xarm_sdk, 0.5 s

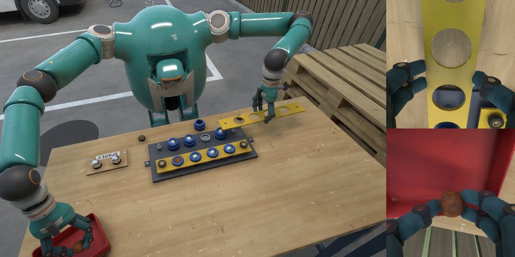R 675 -356 909, 28 13 -95, -44 90 0, 22, tips 0 -20 144, 12 20 146, -12 19 145. L 367 320 937, -2 1 -100, 100 0 -2, 52, tips 0 34 145, 12 -35 146, -12 -35 146. Base. Camera 924 -73 1493, -70 14 -70, 24 97 -5
right.set_servo_cartesian([675.4, -356.5, 908.6, 180.0, 17.9, -154.2])
right.set_gripper_position(147)
right.move_thumb(0.0, -19.5, 143.9)
right.move_index(11.5, 20.2, 145.6)
right.move_middle(-11.5, 18.5, 145.5)
left.set_servo_cartesian([366.7, 320.1, 936.9, -178.7, -0.4, 89.8])
left.set_gripper_position(348)
left.move_thumb(0.0, 33.7, 145.0)
left.move_index(11.5, -35.1, 146.4)
left.move_middle(-11.5, -35.0, 146.4)
base.move(0.0, 0.0, 0.0)

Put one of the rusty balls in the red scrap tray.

right.set_servo_cartesian([674.3, -356.8, 879.5, 180.0, 17.9, -154.2])
right.set_gripper_position(152)
right.move_thumb(0.0, -21.4, 144.0)
right.move_index(11.5, 21.8, 145.8)
right.move_middle(-11.5, 20.2, 145.6)
left.set_servo_cartesian([366.5, 319.8, 937.8, -178.7, -0.4, 89.8])
left.set_gripper_position(246)
left.move_thumb(0.0, 6.5, 136.9)
left.move_index(11.5, -12.3, 140.5)
left.move_middle(-11.5, -11.1, 140.4)
base.move(0.1, 0.0, 0.0)
